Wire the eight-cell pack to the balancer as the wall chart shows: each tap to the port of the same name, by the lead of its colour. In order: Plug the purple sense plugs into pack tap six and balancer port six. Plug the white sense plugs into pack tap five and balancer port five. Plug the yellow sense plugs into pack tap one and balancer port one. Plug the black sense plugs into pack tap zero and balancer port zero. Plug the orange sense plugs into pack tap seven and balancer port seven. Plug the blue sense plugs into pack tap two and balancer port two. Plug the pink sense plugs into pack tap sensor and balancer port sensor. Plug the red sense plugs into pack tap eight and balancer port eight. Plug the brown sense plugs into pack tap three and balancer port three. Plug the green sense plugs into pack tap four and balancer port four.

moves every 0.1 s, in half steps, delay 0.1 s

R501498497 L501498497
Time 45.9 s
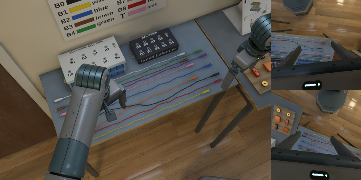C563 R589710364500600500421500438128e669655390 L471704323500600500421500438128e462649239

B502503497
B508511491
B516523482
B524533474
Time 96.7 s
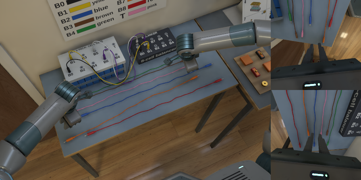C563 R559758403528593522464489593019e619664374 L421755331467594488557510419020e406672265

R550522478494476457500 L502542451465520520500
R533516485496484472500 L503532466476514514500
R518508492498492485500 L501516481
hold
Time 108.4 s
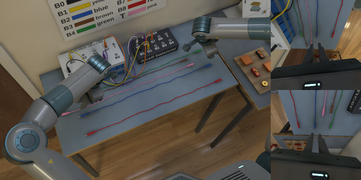C563 R583752416539590519466495594019e633668373 L436751353458590485546507411019e424667292

R515558498496490481500 L485570490483514507500
R510544497498494489500e481534520 L492550493489508504500
R505526497e492528514 L494530494
Re498520508 L497512495498502501500
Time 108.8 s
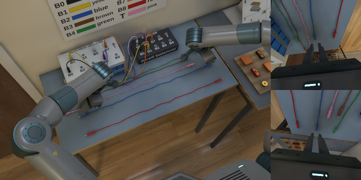C563 R585761416546587519461500592019e629672376 L434761352454587480540500408019e424672296

R502502499500500500500 L501502497
hold
hold
hold
hold
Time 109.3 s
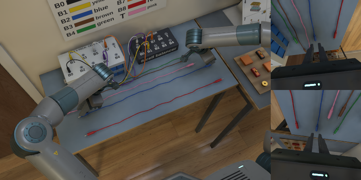C563 R585761416546587519461500592019e630673377 L434762352454587480540500408019e424673296

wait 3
R495518496 L507520500
R493538495 L511540503500498500500
R493554495 L511554503
R494552497e492542518 L508552502
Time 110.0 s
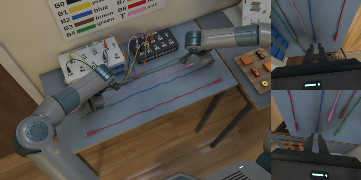C563 R584767416546587519461500592019e628676378 L435767353454587480540500409019e425676299

R498538497e498544517 L504536500
R500520496e503536512 L502520496
Re504522507 L501508497
R501502497 L501502497
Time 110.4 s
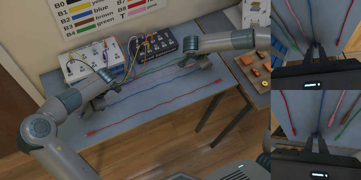C563 R584772416546587519461500592019e629682380 L436772353454587480541500409019e425678301

hold
R500498500500500500481 L501498497500500500481
hold
hold
